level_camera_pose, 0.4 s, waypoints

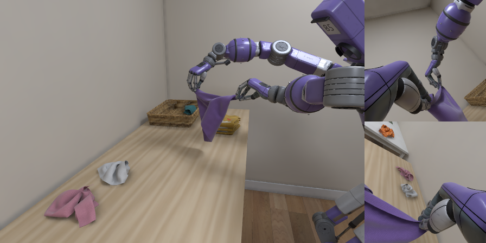R 56 214 1180, -24 97 4, -80 -17 -58, 0, tips 14 39 125, 21 48 125, 4 50 125, -12 47 121. L 242 216 1002, -59 57 57, 41 82 -40, 0, tips 9 -37 125, 18 -45 123, 5 -50 126, -13 -47 122. Base. Camera 1333, -1 30 95, 100 3 0
R514553545476597504420483442000t500500500i500500500m500500500r500500500 L561554500441557557541582460000t500500500i500500500m500500500r500500500 B500500500

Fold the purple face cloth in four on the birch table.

R514554545t504524490i499487495m500493497r500501500 Lt508475490i502509496m500510495 B516461615
